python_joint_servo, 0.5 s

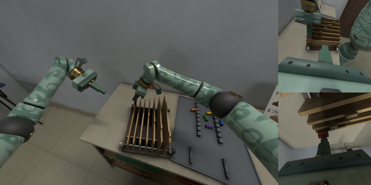R joints 83 13 -73 74 -125 89 -52, 572 26 913, 5 41 -91, -99 13 0, 0. L joints 64 33 -30 74 157 -129 -24, 528 175 1009, -27 -82 -50, -95 31 1, 0. Torso joints 279. Base. Head 0 42. Camera 174 0 1320, 74 0 -67, 0 -100 0
right.servo_j([1.452, 0.229, -1.280, 1.288, -2.181, 1.561, -0.913])
right.gripper.move(0.000)
left.servo_j([1.122, 0.580, -0.530, 1.290, 2.744, -2.256, -0.420])
left.gripper.move(0.000)
torso.move(0.279)
base.move(0.000, 0.000, 0.000)
head.move(0.001, 0.734)

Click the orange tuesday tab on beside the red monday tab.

right.servo_j([1.582, 0.314, -1.335, 1.269, -2.124, 1.704, -1.055])
head.move(0.002, 0.736)
